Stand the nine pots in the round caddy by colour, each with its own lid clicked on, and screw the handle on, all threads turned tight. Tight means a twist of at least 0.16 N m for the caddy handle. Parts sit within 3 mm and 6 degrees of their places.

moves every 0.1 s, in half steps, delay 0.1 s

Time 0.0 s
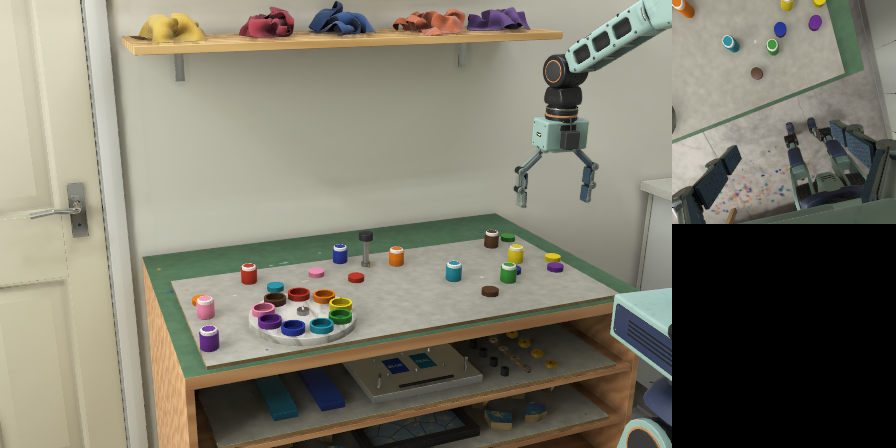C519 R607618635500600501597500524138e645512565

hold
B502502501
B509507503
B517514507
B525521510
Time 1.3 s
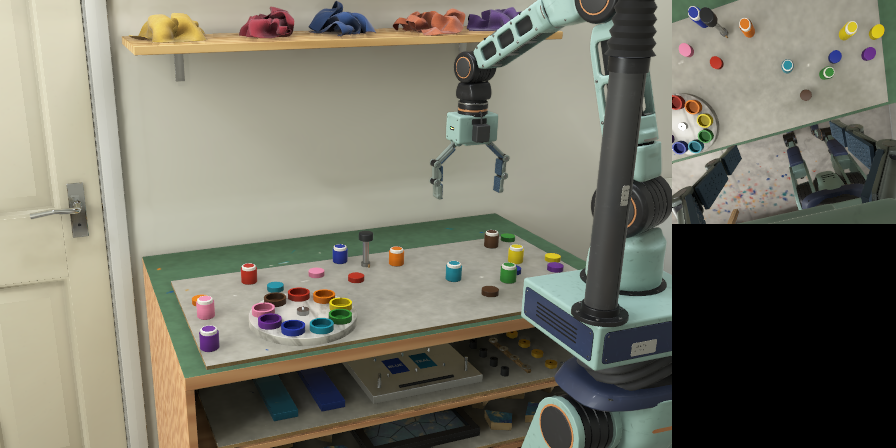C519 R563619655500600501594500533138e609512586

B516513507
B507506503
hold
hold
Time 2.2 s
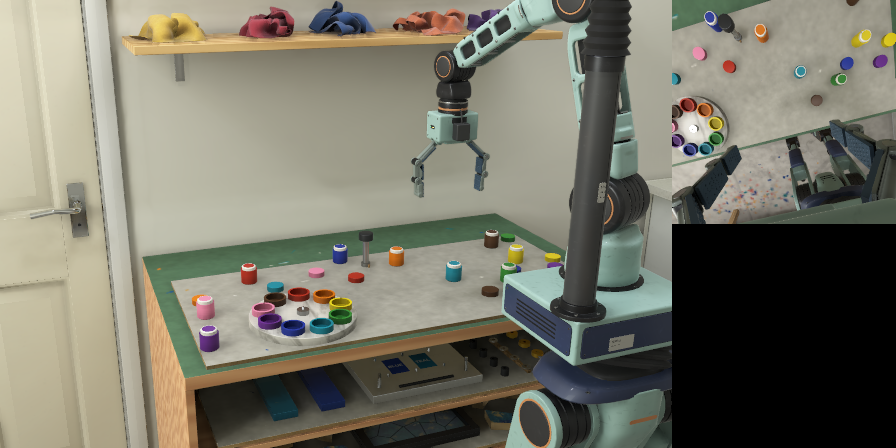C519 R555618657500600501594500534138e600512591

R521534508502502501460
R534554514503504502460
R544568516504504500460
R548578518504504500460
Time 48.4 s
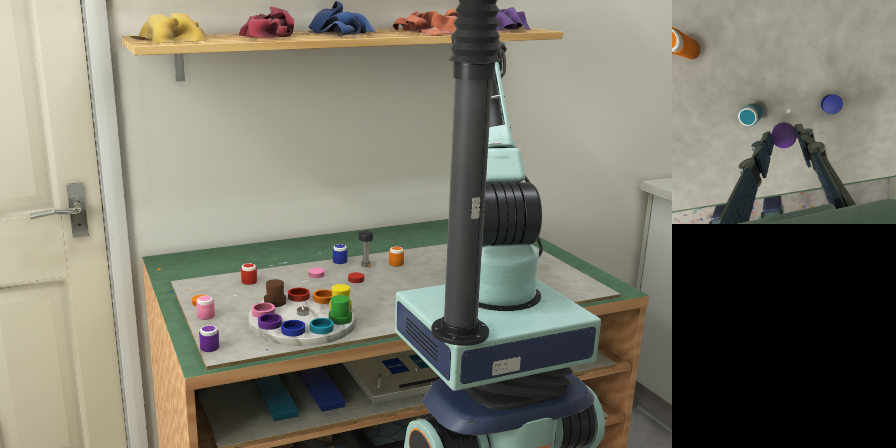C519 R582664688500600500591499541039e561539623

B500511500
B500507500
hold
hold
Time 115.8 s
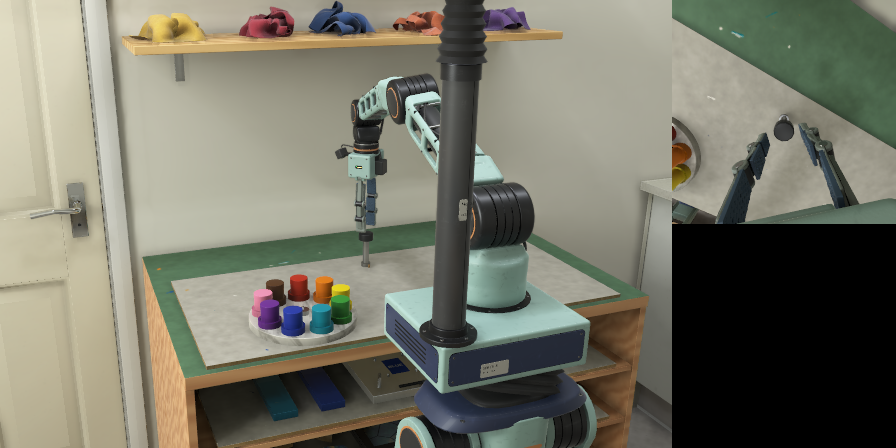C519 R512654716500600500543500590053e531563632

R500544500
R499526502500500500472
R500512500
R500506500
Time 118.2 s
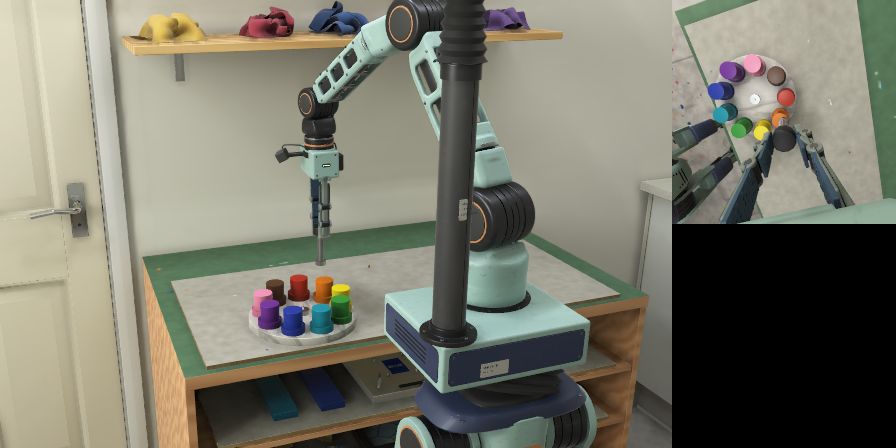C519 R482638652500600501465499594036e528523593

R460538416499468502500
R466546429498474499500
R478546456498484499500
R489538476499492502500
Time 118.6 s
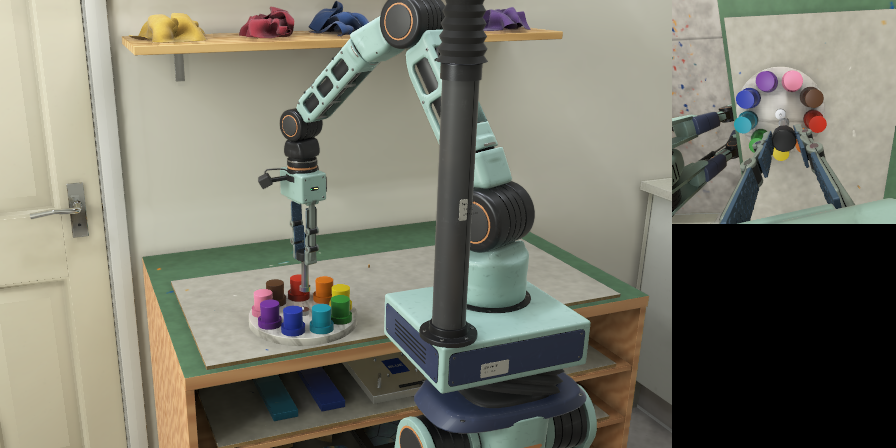C519 R474646635501600500445500584036e526522589

R498522492
hold
R500498500500500500500
hold
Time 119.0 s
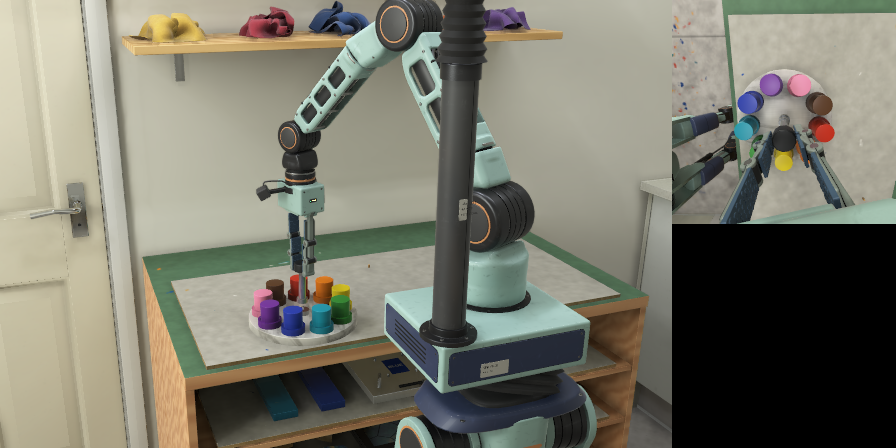C519 R473651634500600500443500582036e524524590

R500500500
R499506502502500497500
R497512501506500494500
R497512501
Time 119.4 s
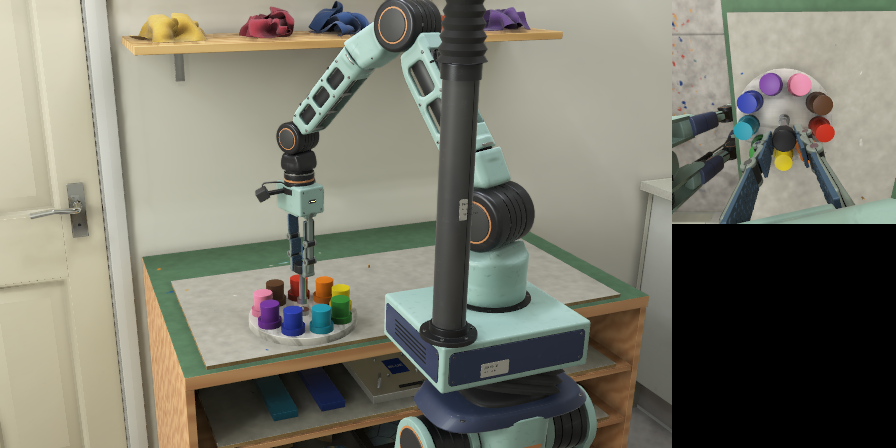C519 R473651634501600501443500582036e523524590

R500508500
R503504499
R501504498
R498504499
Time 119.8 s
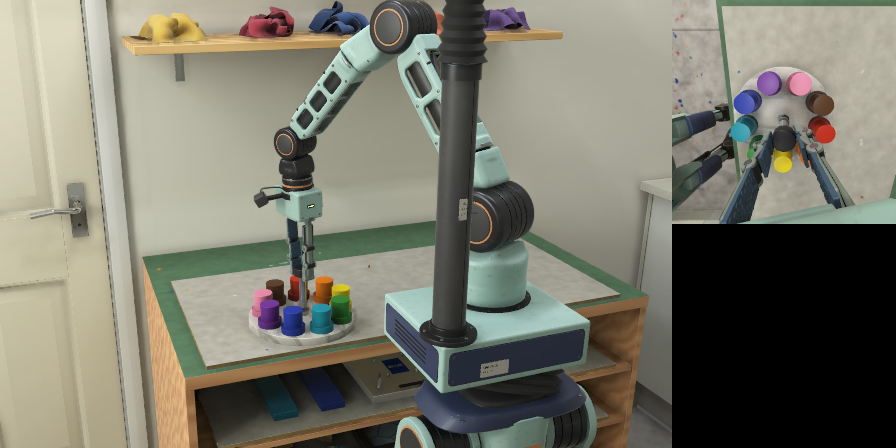C519 R473653634502600503443499582036e521525590

R500504500
hold
hold
R501500503498542503505
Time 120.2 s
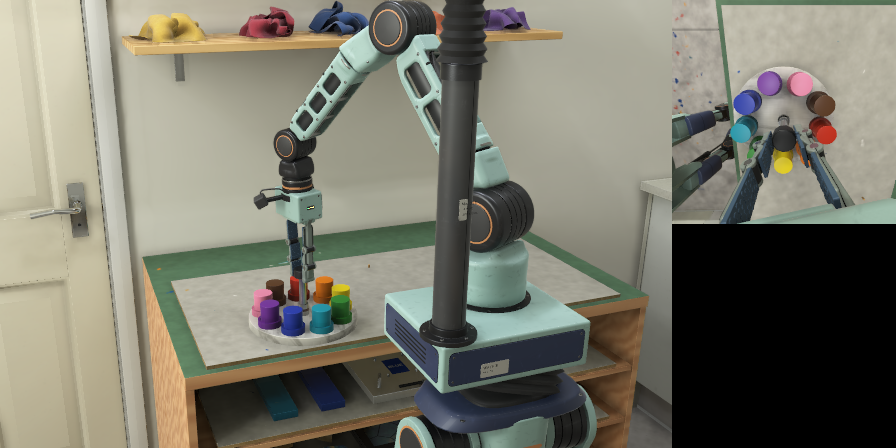C519 R473654633502600503443499582036e521525590

R501500503497586505500
R501500503498600503500
R501500503500602500500e479500477
R502500501500602500500
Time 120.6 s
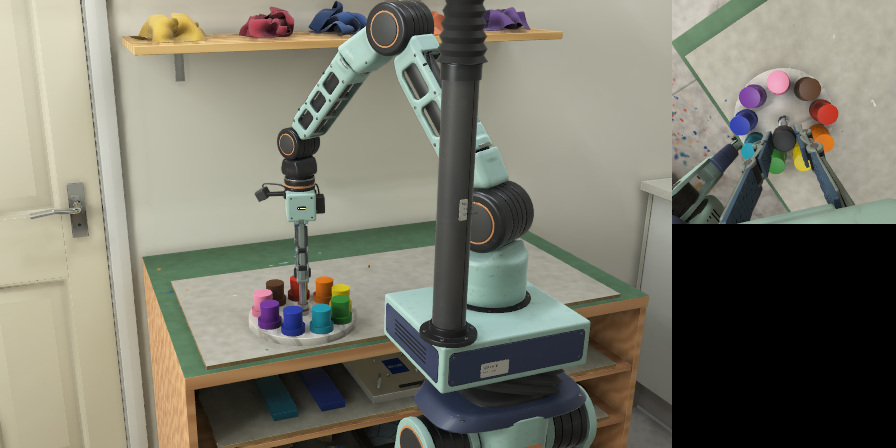C519 R473654634500600500500500600036e520525589

R502500501501600498500
R502500501501602498500
R502500501501600498500
R502500501503602499500
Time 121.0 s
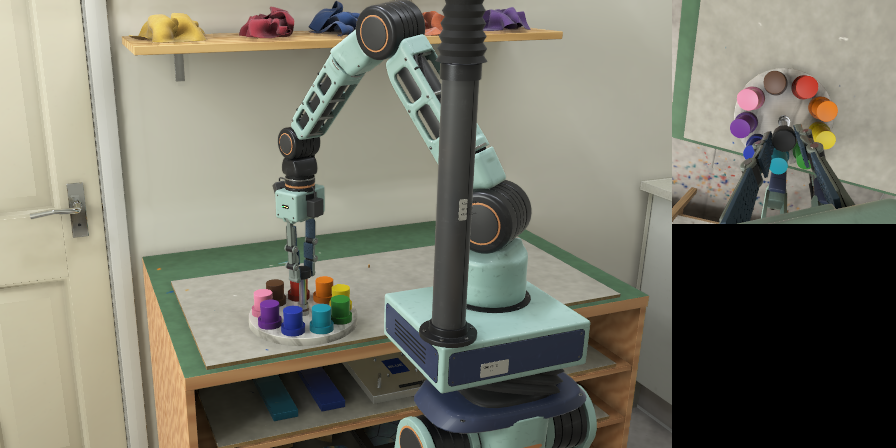C519 R473654634500600499569501572036e515525584

R500500500503602499500
R500500500501600498500
R499500502501602498500e471508475
R499500502501600498500
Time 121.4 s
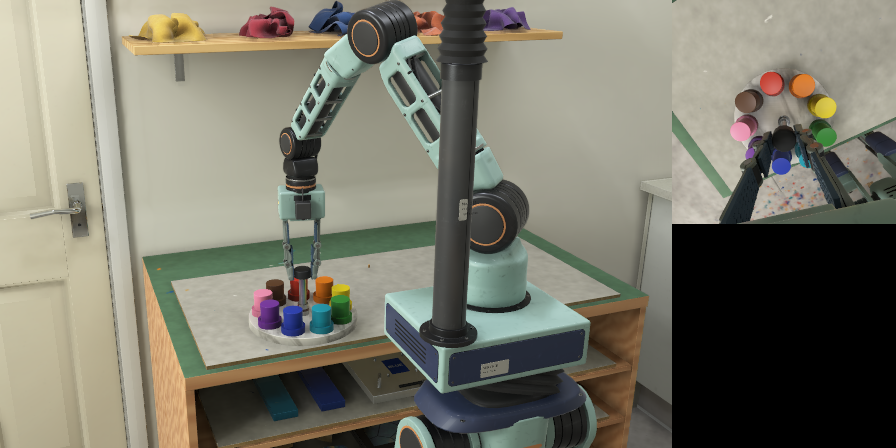C519 R473654634499600500600501504036e511526580

R499498502501602498500
R499498502501600498500
R499498502501600498500
R499498502501600498500
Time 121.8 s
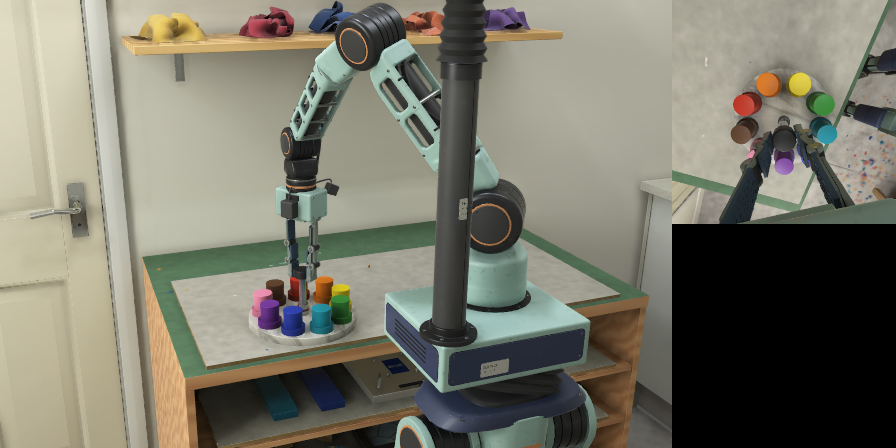C519 R473654634499600500574501433036e506528575

R499498502501602498500
R498498503501602498500e468520473
R498498503500600500500
R498498503500602500500
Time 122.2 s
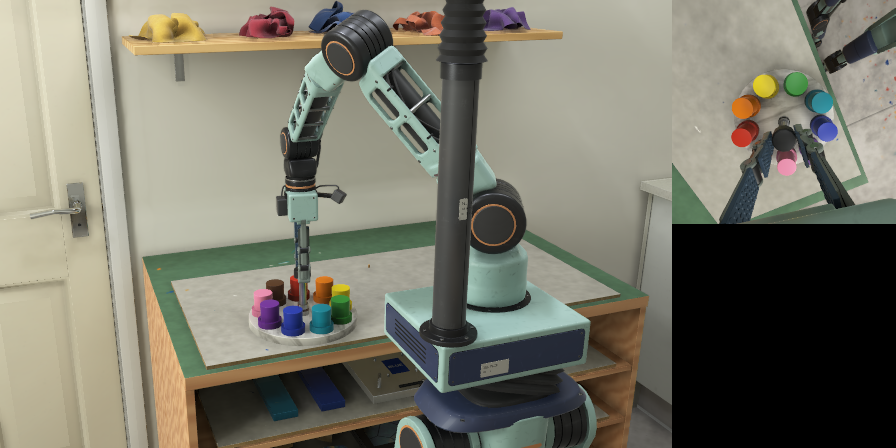C519 R473654633500600500507500400036e500531569

R498498503500594500500
R498498503503558499500
R498498503503520499500
hold
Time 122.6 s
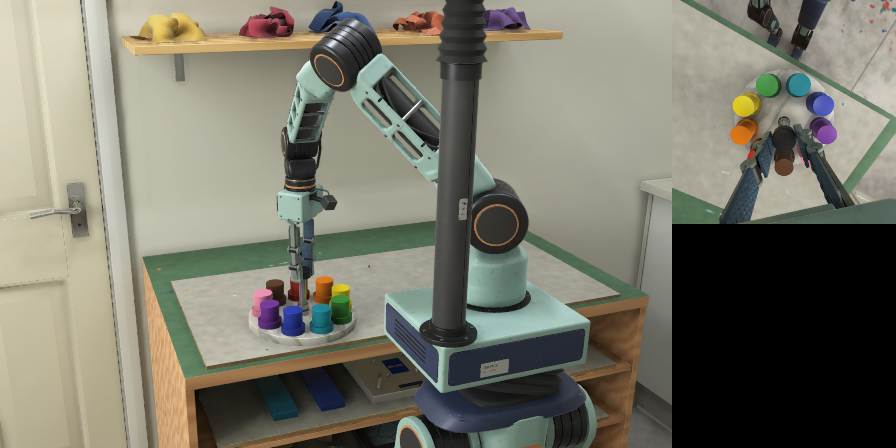C519 R473654633500600500454500411036e496534565

hold
R500500500500500500500
hold
hold
hold
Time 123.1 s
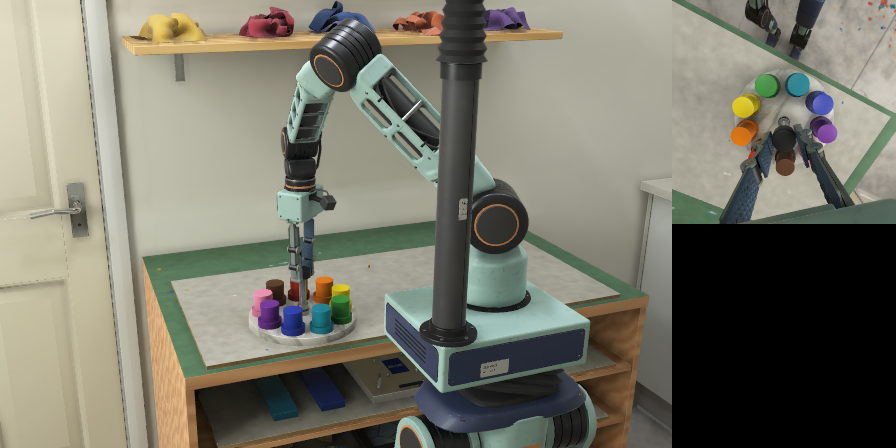C519 R473655633500600500452500412036e495534565

R499500502500454500510
R500500504500410500509
R500500504500396500500
R500500500500398500500
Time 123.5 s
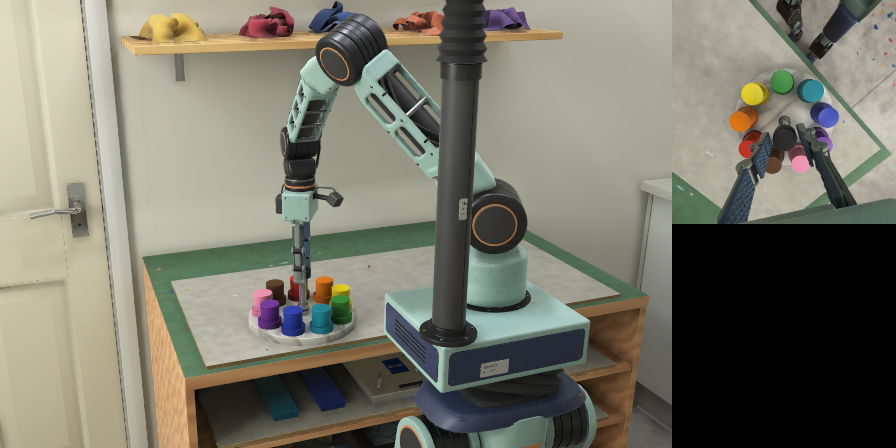C519 R473655634500600500503500400045e499531569

R499498497499398502500
R500500500497398501500
R502500501498398499500
R500500500500398500500e519490519
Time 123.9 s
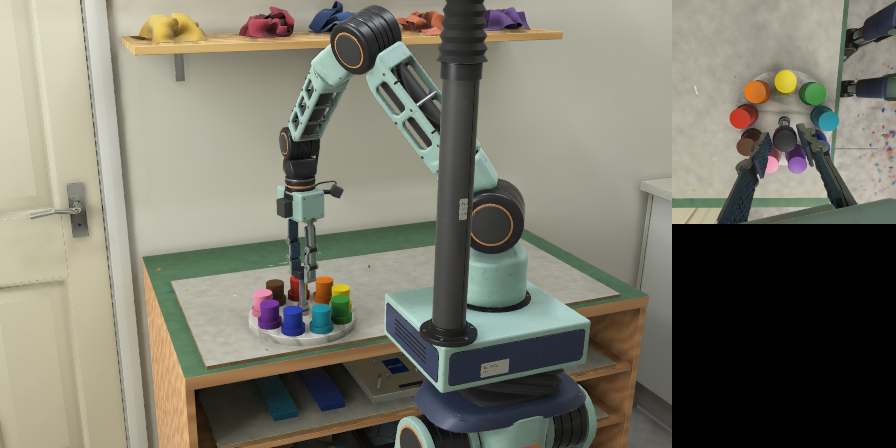C519 R473654634500600500565500424045e504529573

R501500498499398502500
R501500498499398502500
R500500500500398500500
R500500500498396499500
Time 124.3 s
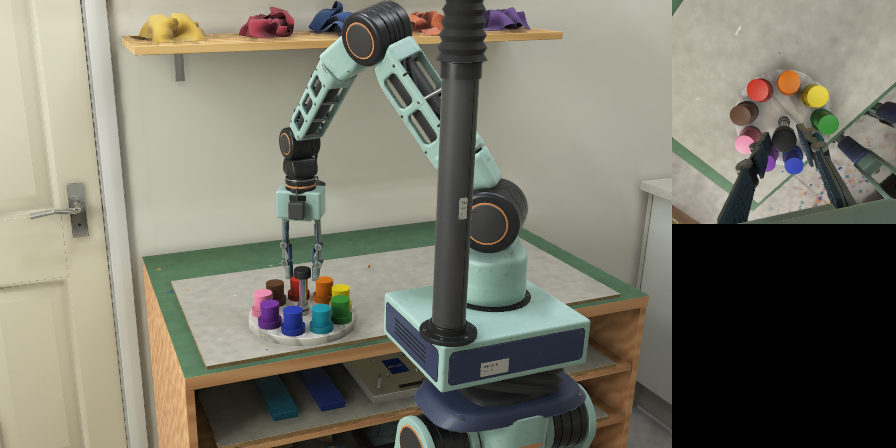C519 R473654634500600501600500492045e509527578

R498500499498398499500
R500500500499400502500
R500500500499398502500
R500500500500398500500e515500517
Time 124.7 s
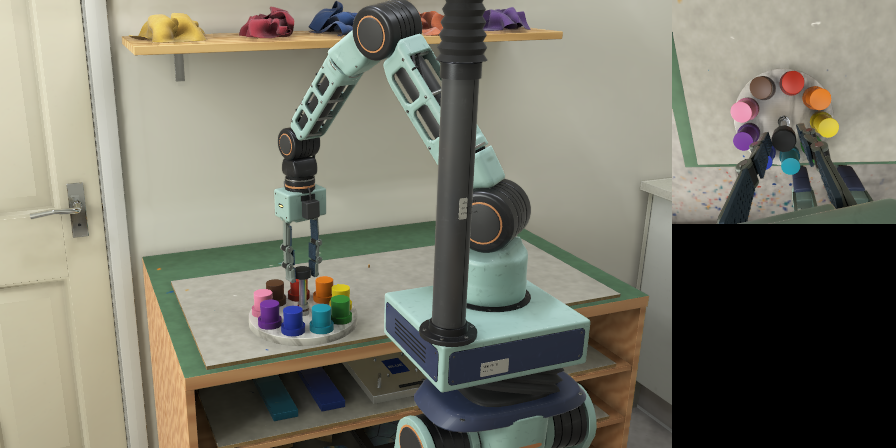C519 R473654634500600500577500564045e514525583

R500500500498398499500
R500500500498398499500
R500500500499398502500
R500500500499396502500
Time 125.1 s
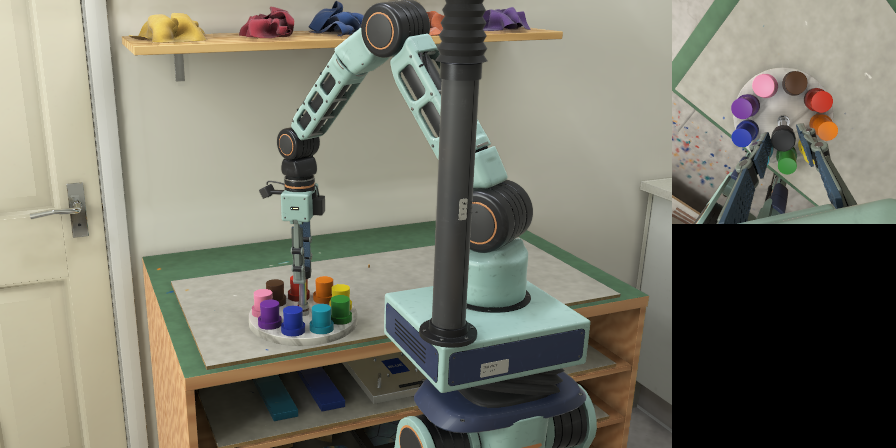C519 R473654634500600500510500600045e518525587

R500500500499398502500
R500500500500412500487
R500502500500488500500
R500502500500566500500
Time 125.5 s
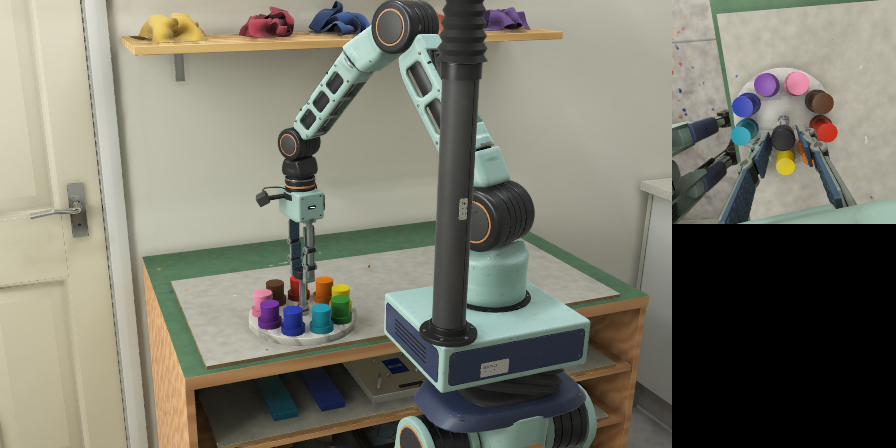C519 R473654634500600500448500585040e522525591

R497500501500604500500e475500475
R499500502501610498500
R499500502501610498495
R499500502503612499500
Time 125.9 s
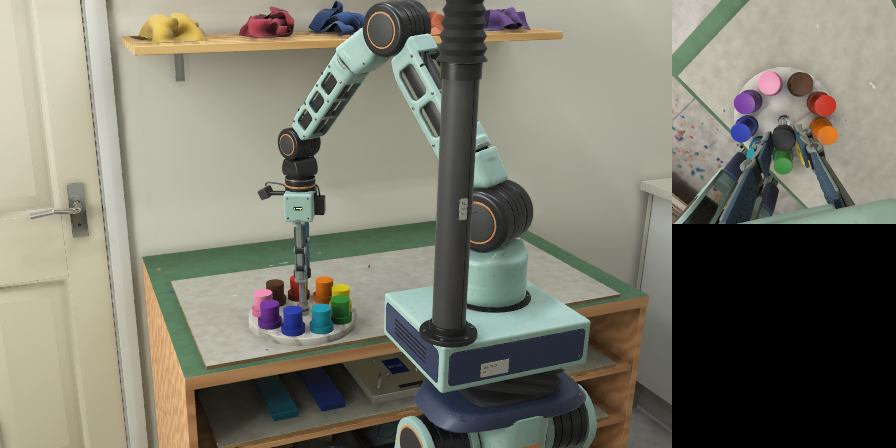C519 R473654634500600499519500598036e518525588

R499500502503608499500
R498500503503608499500
R498500503503610499500
R500500504503608499500
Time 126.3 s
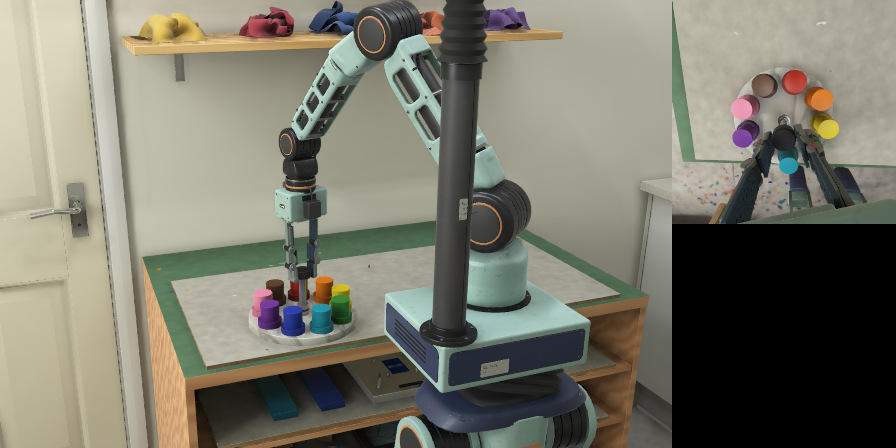C519 R473654633500600499586501551036e514526583

R500500504502608497500
R500500504502610497500e470510469
R500500504504608498500
R500500504503608499500
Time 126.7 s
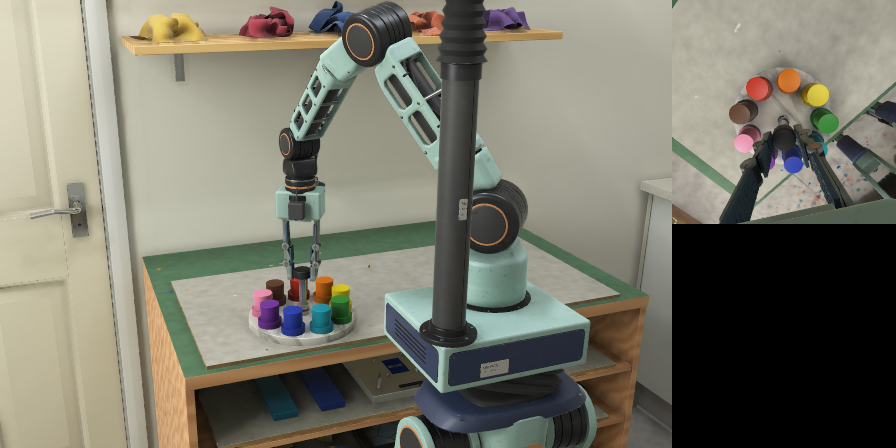C519 R473655633500600499596500473036e509527578

R500500504501610498500
R501500506501610498500
R502500504503610499500
R502498504503608499500
